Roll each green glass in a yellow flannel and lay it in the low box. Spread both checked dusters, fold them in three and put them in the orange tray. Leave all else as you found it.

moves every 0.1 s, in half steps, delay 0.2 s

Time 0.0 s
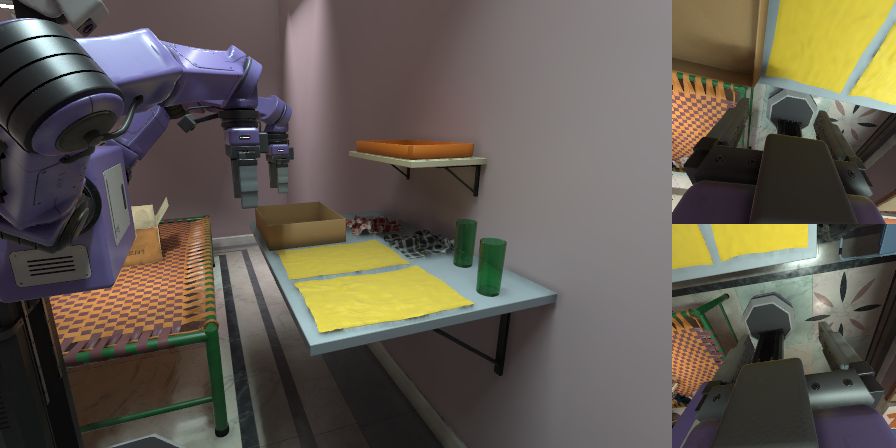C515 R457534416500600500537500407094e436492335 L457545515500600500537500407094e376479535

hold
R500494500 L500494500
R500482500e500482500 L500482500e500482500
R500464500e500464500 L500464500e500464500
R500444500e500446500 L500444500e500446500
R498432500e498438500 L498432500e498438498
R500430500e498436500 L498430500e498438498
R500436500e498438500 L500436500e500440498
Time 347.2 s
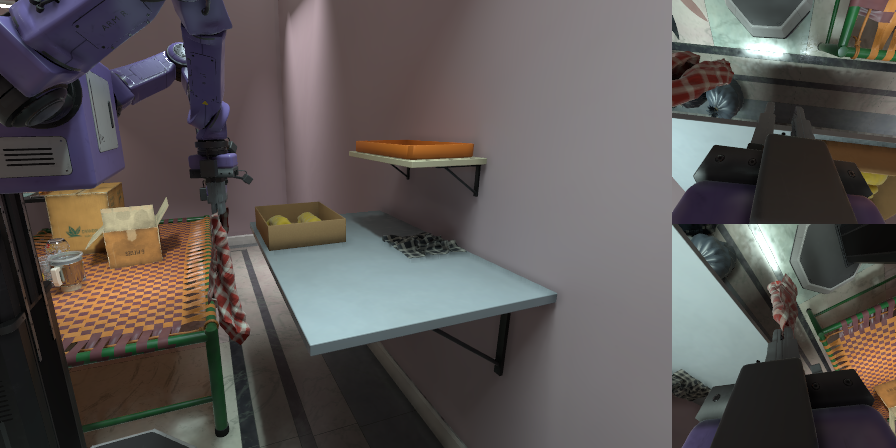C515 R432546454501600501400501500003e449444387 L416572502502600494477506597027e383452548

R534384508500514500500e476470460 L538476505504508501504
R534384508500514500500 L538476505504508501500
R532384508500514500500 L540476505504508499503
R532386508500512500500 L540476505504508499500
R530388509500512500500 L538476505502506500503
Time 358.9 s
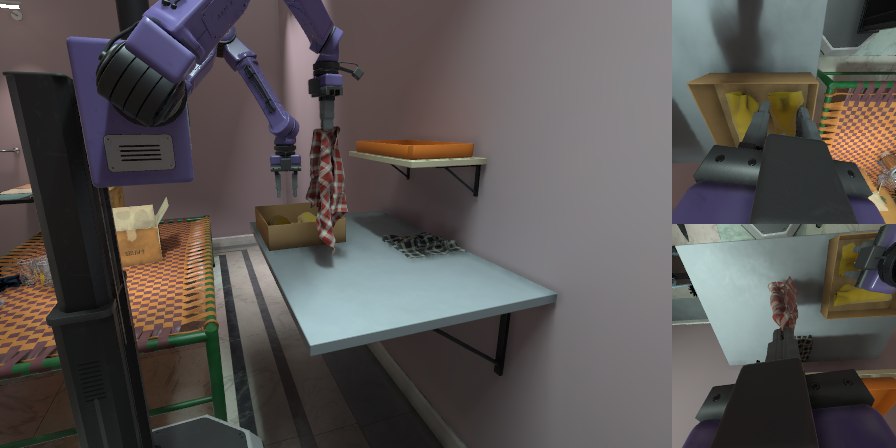C515 R494503502500600500459500591003e467431425 L459555539500600499402500478040e411432553

R507544482 L497502496500452500500
R510550476 L497502496500452500500
R513554469 L497502494500452502500
R513556463 L499502494500452502500
R515558459 L499504494500452500500
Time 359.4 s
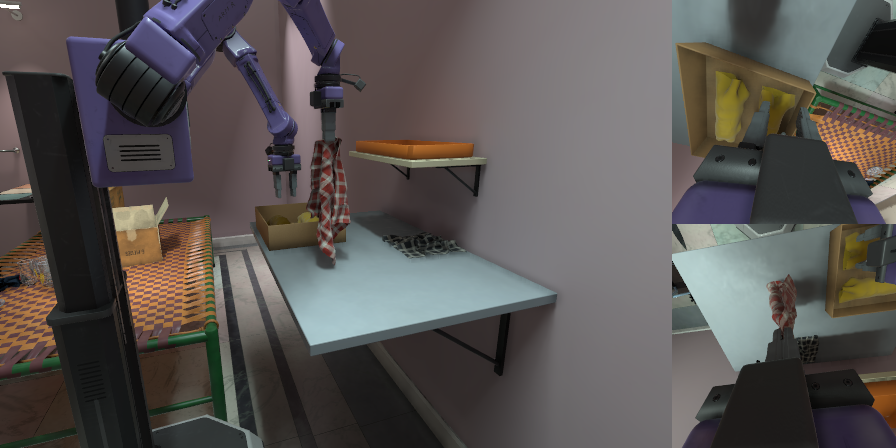C515 R495512500500600500462500593003e469432423 L458555539501600500416500446040e413429547

R516560456 L499504496500452500500
R516562456 L499504494500452500500
R518562456 L501504494500452500500
R518560456 L503506493500452500500
R520562452 L504508491500452500500
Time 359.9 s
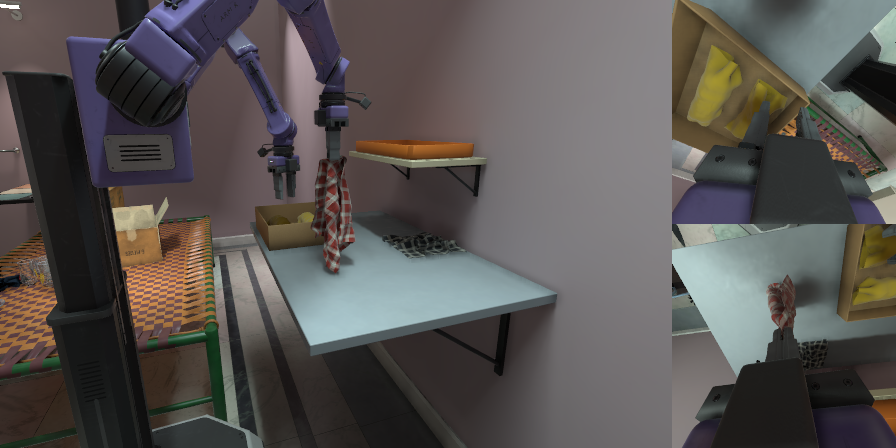C515 R498523492500600501462499593003e472433420 L458555538500600500436500423040e416428542

R521562447 L506508489500452500500
R522564441 L508510486500452500500
R523564439 L509510484500452500500
R526566434 L511512482500452500500
R528568432 L512512479500452500500
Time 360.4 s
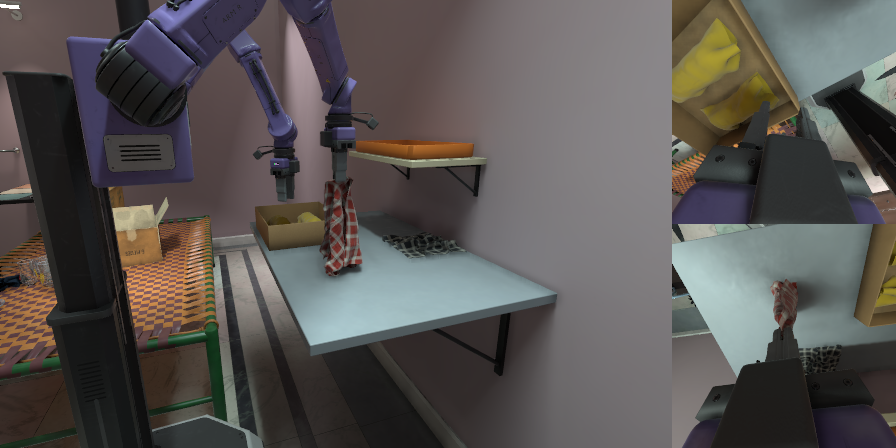C515 R503537481500600501462499593003e478436414 L459557536500600500469500405040e420428535

R528568430 L514512479500452500500
R528568430 L516512479500452500500
R529568427 L516514479500454500500
R529570424 L516514479500454500500
R530570421 L518516476500456500500
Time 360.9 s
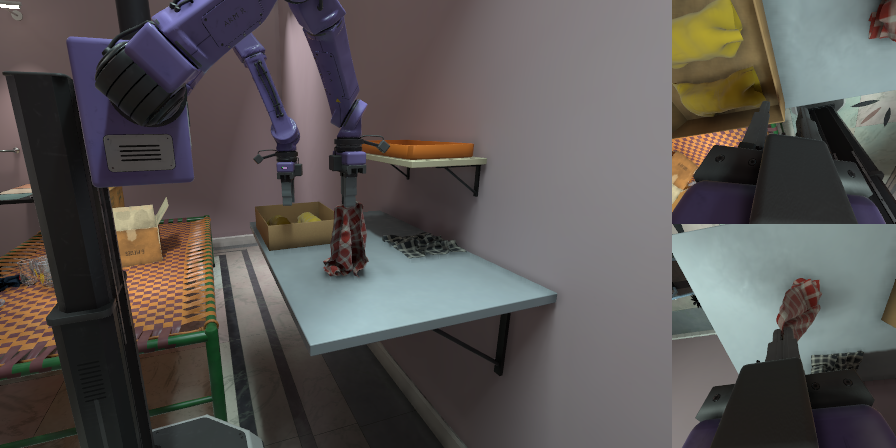C515 R508551467500600501462499593003e483441409 L462560532500600500502500400040e426429528

R530568421 L520514476500456500500
R528560430 L518514478500464500500
R522546443 L517510483500470500500
R514528465 L510506488
hold
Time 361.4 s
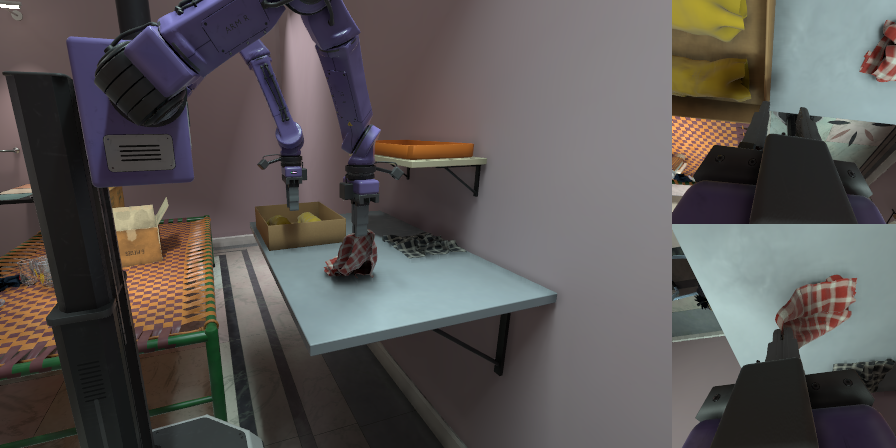C515 R514564452500600501462499593003e488447402 L466563527500600501532501405040e430432522

hold
hold
hold
R500500500
Le497500517
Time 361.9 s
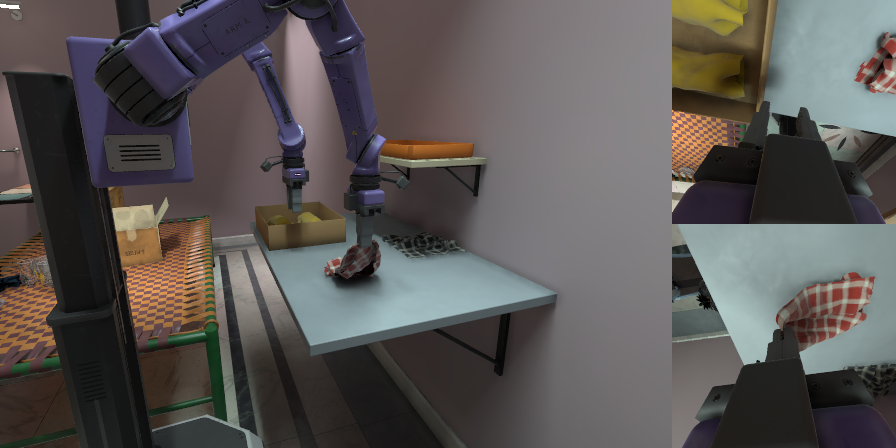C515 R516567449500600500462500593003e489448401 L467563526500600500537500407040e431433521

Le492502536
Le490504555
Le489508561
Le486510568
Le484514570
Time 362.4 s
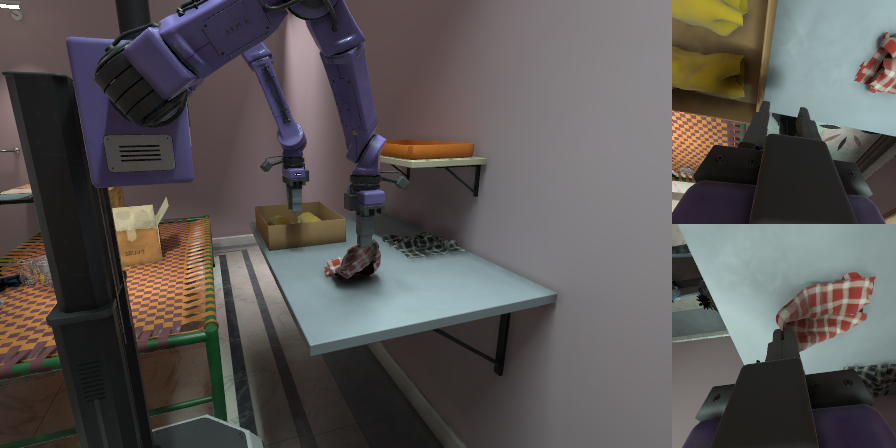C515 R516567449500600500462500593003e489448401 L467563526500600500537500407040e430433526

Le482518577
Le480526581
Le478532588
Le474542592
L508502490e486542568
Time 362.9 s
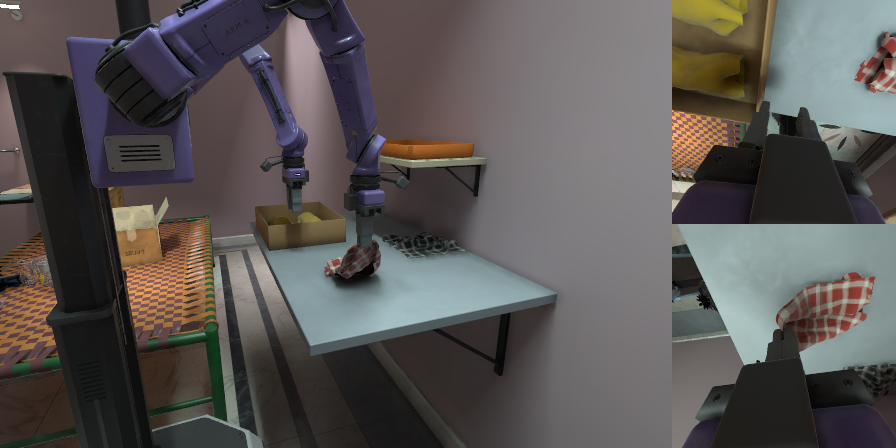C515 R516567449500600500462500593003e489448401 L467563526500600500537500407040e426437544

L521506472e509534527
L538514442e541528480
L555522414e564530450
L564530397
R502502498500502502500 L566536394
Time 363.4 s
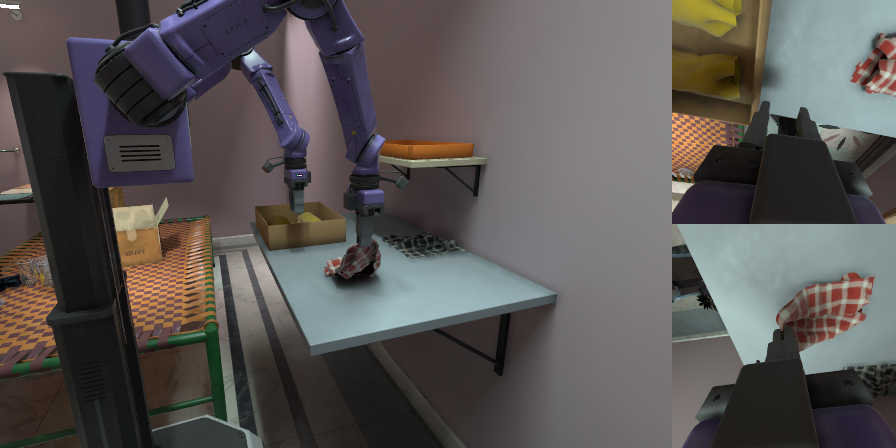C515 R515567449500600500462500593003e489448401 L470565521500600500537500407040e429444548

R500500500 L563538401
L561540409e559554436
L558542418
L556544427
L551548434
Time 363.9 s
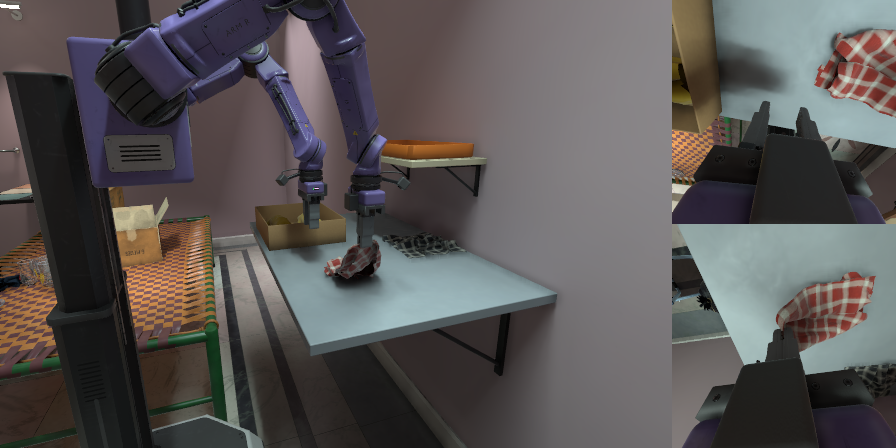C515 R516567449499600500463499593003e489448401 L483572501499600501537501407040e443454534

L548552440e535570457
L542548452e527566469
L534542463e520558476
L522528478e511536484
hold
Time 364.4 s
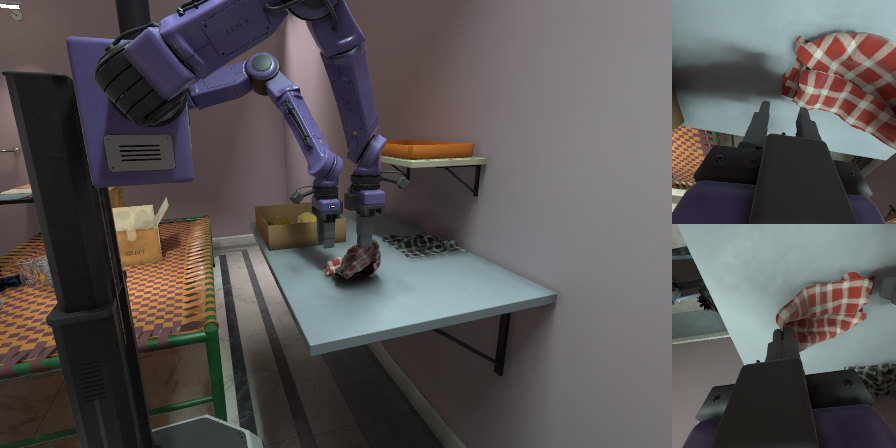C515 R516567449499600500463499593003e489448401 L493581489499600501537501407040e449465527

hold
hold
hold
L500520500
L500538500
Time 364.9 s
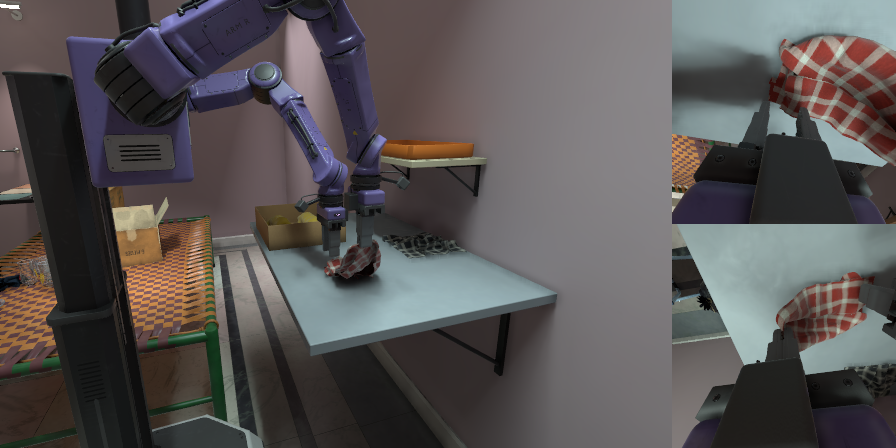C515 R516567449499600500463499593003e489448401 L495584486500600500537500407040e450470524

L500552498
L502548498
L500538498
L500526498500498498494
L500514498
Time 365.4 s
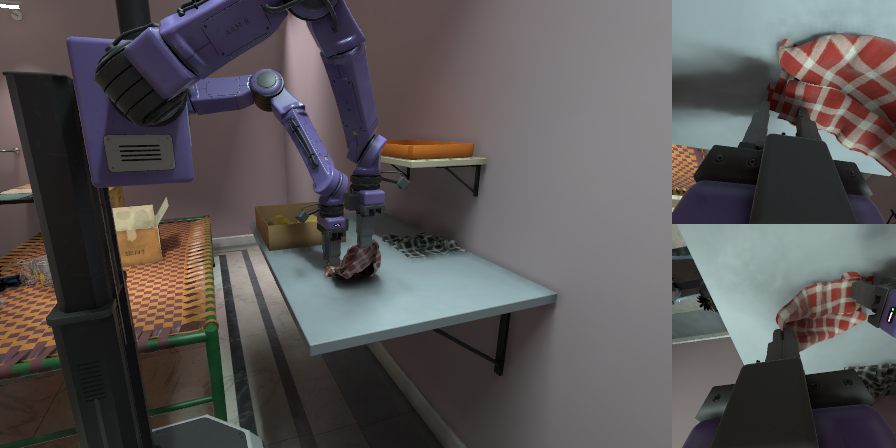C515 R516567449499600500463499593003e489448401 L496593486500600500537501407040e452476522

L502506498500500500489
L502502498
L501500496500500500493
L501500496
L501500496500500500490
